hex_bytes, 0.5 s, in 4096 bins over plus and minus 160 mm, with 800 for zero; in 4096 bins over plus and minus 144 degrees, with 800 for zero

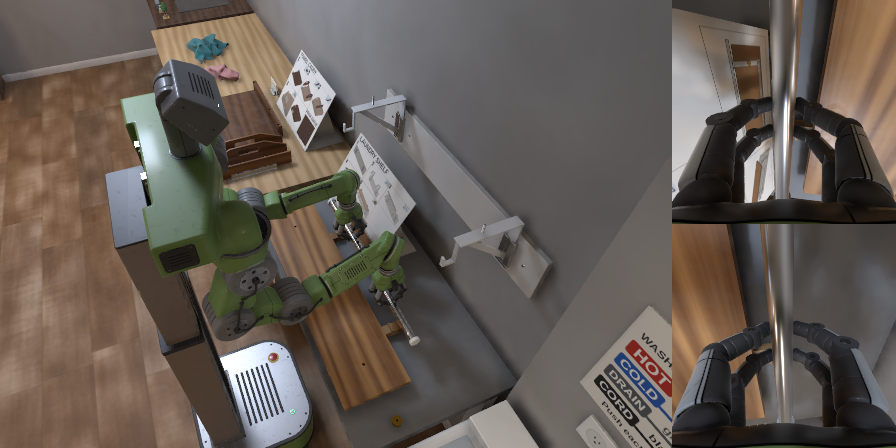R 171 1246 838, 9 100 4, 92 -10 38, 17, tips 19 -19 145, 18 14 145, -18 15 146, -18 -18 146. L 57 1246 1102, 9 100 4, -92 10 -38, 17, tips 19 16 145, 18 -17 146, -18 -17 146, -18 16 146. Base. Camera 2144, 0 74 68, 100 0 0

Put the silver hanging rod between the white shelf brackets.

80382C66E800800800FB78008008008008008008008008008008008007F67D366A800800800FA9800800800800800800800800800800800800800800800
